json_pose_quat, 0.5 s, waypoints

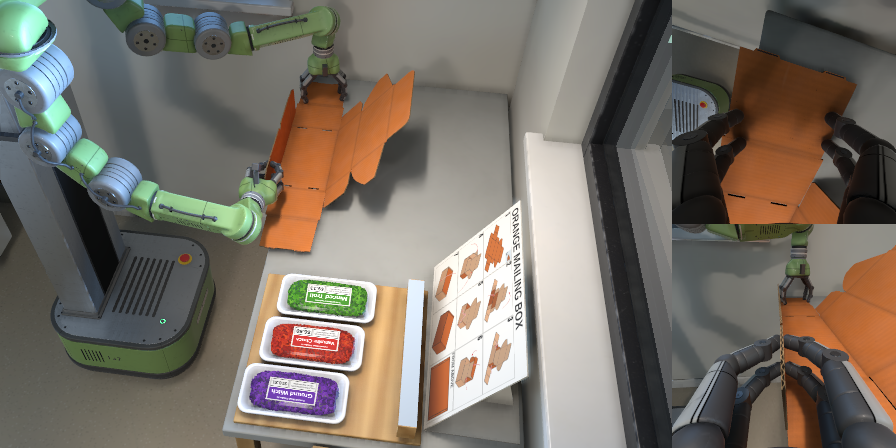R 503 -14 857, 7 97 -25, 100 -6 4, 0, tips 18 -7 145, 18 5 145, -18 6 147, -18 -7 147. L 581 392 797, 0 0 -100, 97 25 0, 90, tips 18 53 147, 18 -53 147, -18 -54 147, -18 54 146. Base. Camera 825 -1263 2104, -8 66 -75, 99 13 1
{"right": {"position": [0.503, -0.014, 0.857], "rotation": [0.410, -0.567, -0.549, -0.457], "gripper": 0.000, "thumb": [0.018, -0.007, 0.145], "index": [0.018, 0.005, 0.145], "middle": [-0.018, 0.006, 0.147], "ring": [-0.018, -0.007, 0.147]}, "left": {"position": [0.581, 0.392, 0.797], "rotation": [0.002, -0.612, -0.791, 0.001], "gripper": 0.090, "thumb": [0.018, 0.053, 0.147], "index": [0.018, -0.053, 0.147], "middle": [-0.018, -0.054, 0.147], "ring": [-0.018, 0.054, 0.146]}, "base": [0.000, 0.000, 0.000]}

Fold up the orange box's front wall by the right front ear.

{"right": {"position": [0.538, -0.013, 0.848], "rotation": [0.446, -0.732, -0.419, -0.300], "thumb": [0.018, 0.015, 0.133], "index": [0.018, -0.026, 0.126], "middle": [-0.018, -0.029, 0.122], "ring": [-0.018, 0.025, 0.125]}, "left": {"position": [0.578, 0.391, 0.782], "rotation": [0.002, -0.615, -0.789, 0.000], "gripper": 0.089, "index": [0.018, -0.052, 0.148], "middle": [-0.018, -0.045, 0.148], "ring": [-0.018, 0.049, 0.147]}}
